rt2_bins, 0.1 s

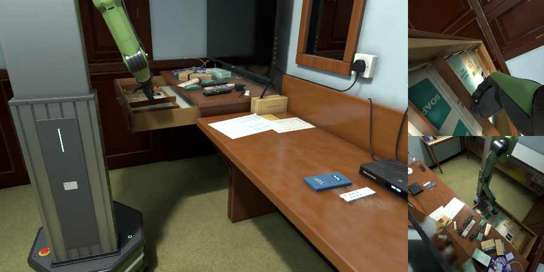R 470 -375 750, 21 -41 -89, 97 19 14, 0, tips 14 40 124, 23 54 125, 6 53 125, -10 43 56. Base. Camera -1197 -252 1226, 89 -23 -39, -25 -97 0

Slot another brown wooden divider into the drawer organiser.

0 128 128 126 129 128 129 255 128 128 128 128 128 128 128 128 128 128 128 128 128 128 128
